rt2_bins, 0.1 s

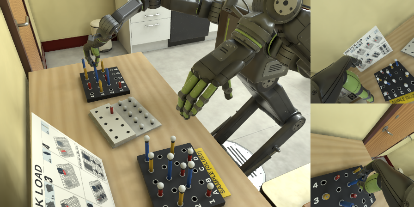R 617 -337 121, -1 0 -100, 65 -76 -1, 5, tips 15 36 124, 24 54 125, 6 56 125, -10 41 61, -22 41 55. L 477 369 360, 0 0 -100, -100 0 0, 96, tips 15 12 123, 21 -106 124, 4 -106 125, -13 -107 122, -28 -104 102. Base. Camera 737 717 678, -30 -73 -61, -93 38 0

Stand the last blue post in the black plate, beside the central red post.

0 128 129 126 128 128 128 255 128 128 128 128 128 128 128 128 128 128 128 128 128 128 128 128 128 128 128 128 128 0 128 128 128 128 128 128 128 128 128 128 128 128 128 128 128 128 128 128
